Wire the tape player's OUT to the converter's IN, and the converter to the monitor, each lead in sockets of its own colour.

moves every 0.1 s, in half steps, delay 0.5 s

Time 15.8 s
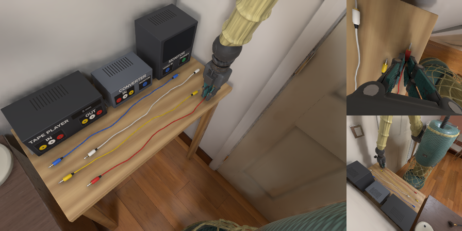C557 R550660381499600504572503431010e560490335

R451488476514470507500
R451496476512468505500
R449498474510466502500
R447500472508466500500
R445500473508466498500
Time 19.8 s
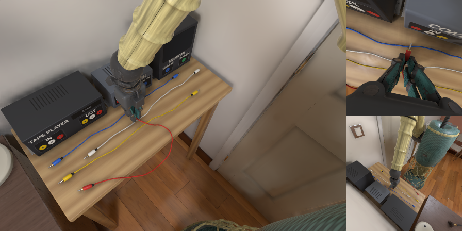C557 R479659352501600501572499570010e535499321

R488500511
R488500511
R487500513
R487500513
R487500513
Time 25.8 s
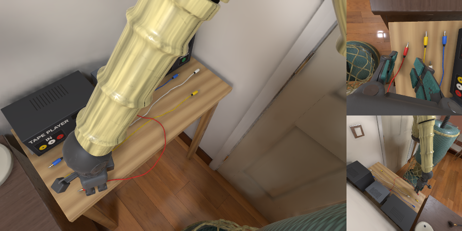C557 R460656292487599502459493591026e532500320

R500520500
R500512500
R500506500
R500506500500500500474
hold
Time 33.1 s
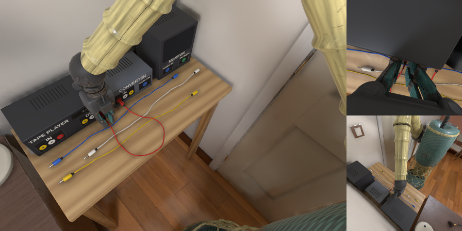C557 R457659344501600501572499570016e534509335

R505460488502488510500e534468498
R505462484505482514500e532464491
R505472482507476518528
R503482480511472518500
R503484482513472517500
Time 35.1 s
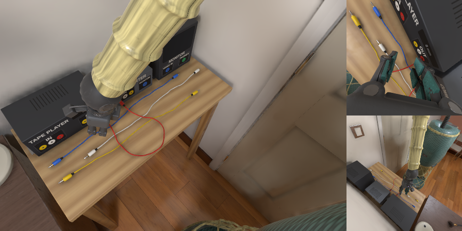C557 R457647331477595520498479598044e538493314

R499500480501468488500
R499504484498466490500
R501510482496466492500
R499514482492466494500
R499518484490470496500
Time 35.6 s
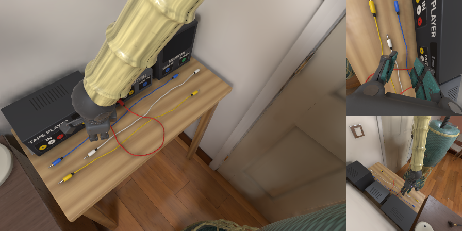C557 R457647327481596522462473588044e538494317

R497520488490476498500e513540567
R498520490492482498500e506534552
R498516494496490500500e501522528
R498510498e496510508
R500504498500500500500e498504502
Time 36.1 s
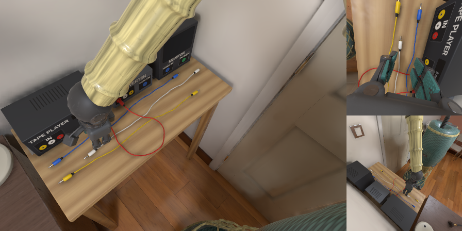C557 R457650322482598511435480573044e542501334

hold
hold
R498506500498500496482
R496514500496498492500
R492528502493498484500
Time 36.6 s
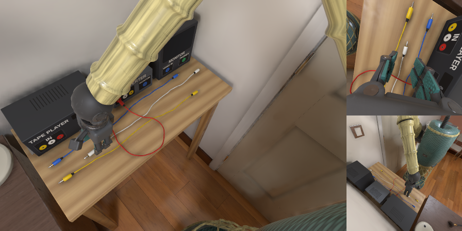C557 R456654320482598506429483568044e542507341

R488538505493498478500
R490542502493496480500
R492538500493498486500
R498528500
R500520500500500498500
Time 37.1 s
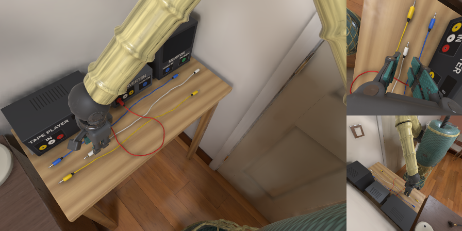C557 R455658321491600502427492568026e541513346

R500510500
R500506500
R500506500500500500474
hold
R500506500
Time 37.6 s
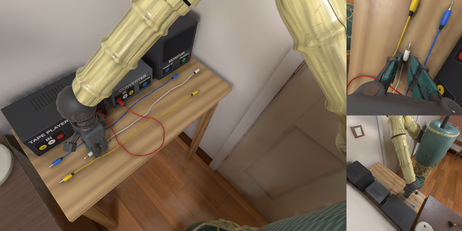C557 R454666321500600499426501567026e535524350

hold
hold
hold
R500496500
R500484500
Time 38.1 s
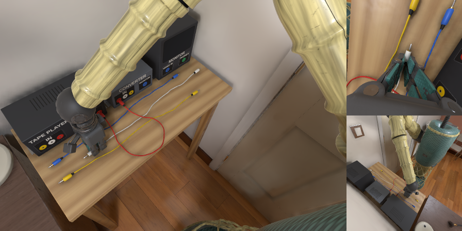C557 R454666321500600499426501567010e535524350

R500464500500506506500
R502448502501514512500e536458498
R504442502499520516500e542448492
R504446504499526520500e541440480
R504458506499530520500e533442472
R504470504497530520500
R506482506495530518500
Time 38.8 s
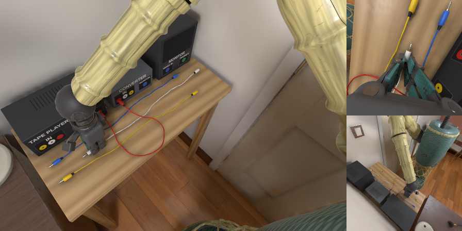C557 R454661321497600499428498569010e539518349

R506490506495530516500
R506496506495532512500
R506500504492534508500
R506500504492534504500
R506500508490534502500
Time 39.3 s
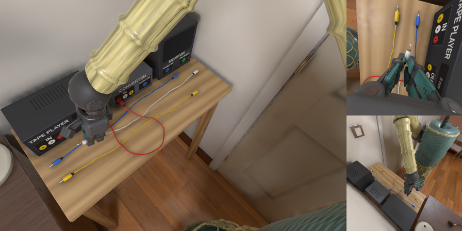C557 R455649323477597501452488587010e547504342

R508500506490534500500
R508500506490534500500
R506500506490532500500
R506500504490532500500
R508500506490534500500
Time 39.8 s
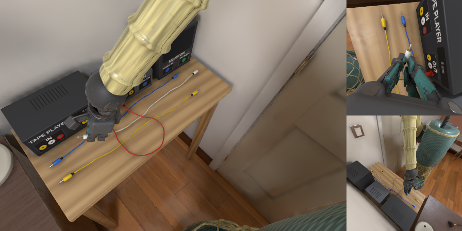C557 R457649325470595502483492598010e545497331

R508498506490534500500
R508498506490534498500
R508500506490532494500
R506502506490532490500e500506510
R506504504491532488500
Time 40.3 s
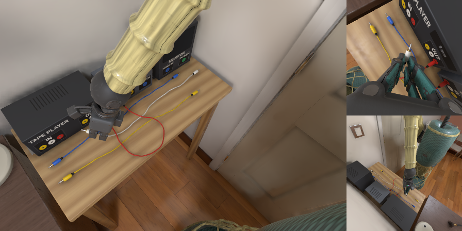C557 R459649326470595503515502599010e544494326

R508508504491530484500
R508512504493530482500
R508520504493530480500
R506526504495528478500
R502530508495522482500
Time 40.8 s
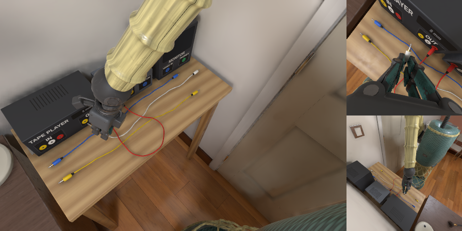C557 R461649328477597502546509589010e543494325

R498530510497518486500
R494524510500510492500
R492516508
R492508506
R496502504
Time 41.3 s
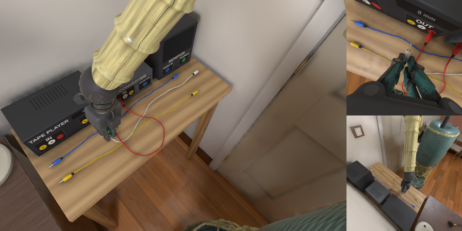C557 R463655329495600500568503573010e536500325

R498500502
hold
hold
hold
R496498504e502506510
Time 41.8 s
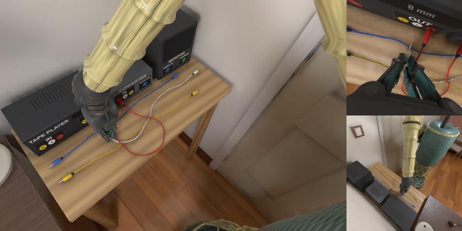C557 R461659331499600500571501570010e533504326

R490498508500500498500
R485500515
R479500519500502498500
R477498519
R481500517502500500500
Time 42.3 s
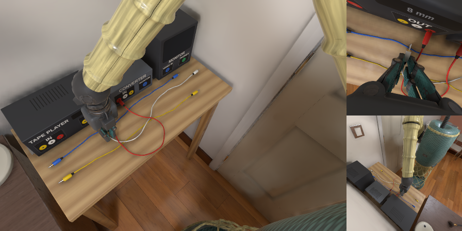C557 R460659332499600500571501570010e533504326

R485500515
R487500513
R489498513
R489498513
R487498515
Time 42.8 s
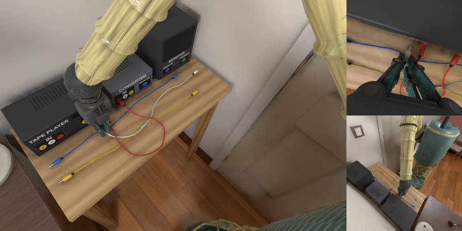C557 R455659337500600501572499570010e531508329

R487498513
R485500515
R485500515
hold
hold
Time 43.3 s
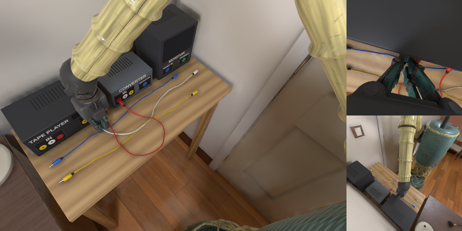C557 R453659339501600500572499570010e530510330

R494500504
R498500500502500502510
R498500498502500502506
hold
hold
R502496500
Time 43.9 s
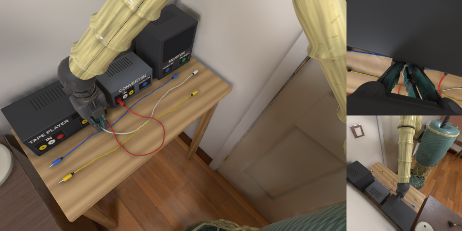C557 R452659340501600500572499570010e530510331

R502490500
R504480498
R514468501502504506500
R526462509502510510500
R543466520505518516500
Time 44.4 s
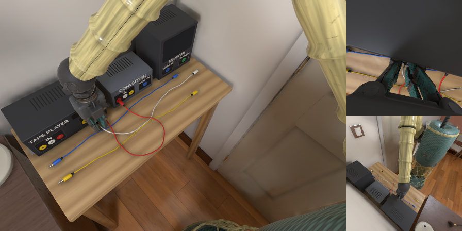C557 R452659340500600501572499570016e530509330

R555474529507524522528
R562478533509526524500
R564482539509528522500
R562488543507528520500
R560494547505528518500
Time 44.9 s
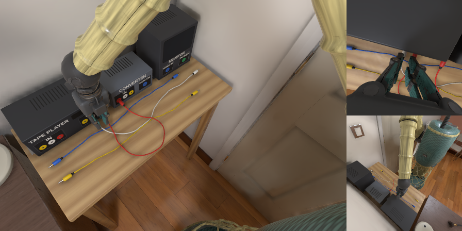C557 R456652341495600503575502566016e537500327

R565498553503530514500
R569500557501532512500
R569500557498534508500
R569500559496536504500
R567500559496534502500
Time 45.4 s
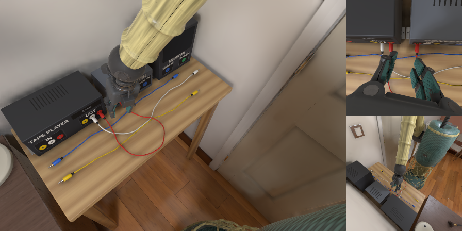C557 R473647351476596513588515545044e547489319

R567500559496534504500
R569500561496534504500
R569500563496534502500
R567500563494534502500
R565500563494534500500
